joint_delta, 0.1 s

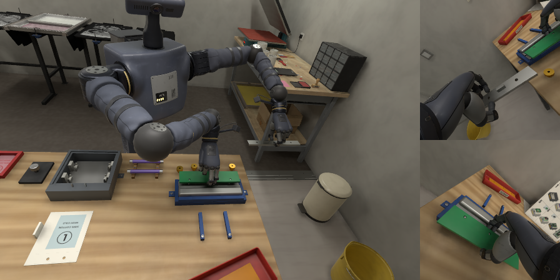R joints 90 9 -106 114 64 -107 145, 424 -25 58, -2 -2 -100, 76 -65 0, 49, tips 15 15 124, 24 78 125, 6 78 125, -10 42 56, -22 42 51. L joints 112 74 -123 112 98 -31 -9, 519 275 122, 12 -10 -99, -74 65 -15, 13, tips 17 -27 107, 17 -66 107, 7 -45 63, -10 -43 56, -22 -42 51. Torso joints 700. Base. Camera 733 -495 670, -46 64 -61, 74 66 13

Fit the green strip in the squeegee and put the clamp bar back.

R495497502493505493511485t501520496i499489498m500490498r500500500l500500500 L500500500501500500500487t500488494i502511494m500500500r500500500l501501501 B500500500
